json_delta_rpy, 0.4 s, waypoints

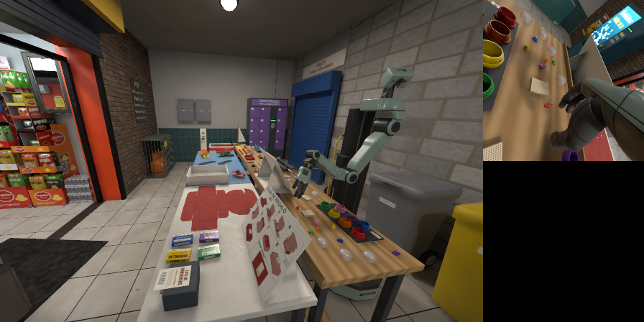R 181 -630 88, -19 -23 -96, 83 -55 -3, 56, tips 20 19 148, 31 93 150, 8 94 150, -13 49 79. Base. Camera 1046 -1124 565, -95 14 -28, 14 99 2

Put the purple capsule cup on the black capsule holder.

{"arm": {"position": {"x": -92.6, "y": -86.0, "z": -14.1}, "rotation": {"roll": -6.5, "pitch": 2.5, "yaw": -9.0}, "thumb": {"thumb_x": 0.1, "thumb_y": -0.3, "thumb_z": 0.0}, "index": {"index_x": 0.0, "index_y": -0.2, "index_z": 0.0}, "ring": {"ring_x": 0.0, "ring_y": -0.2, "ring_z": -0.3}}, "base": {"forward": 0.1, "left": 0.0, "turn_left": 0.0}}
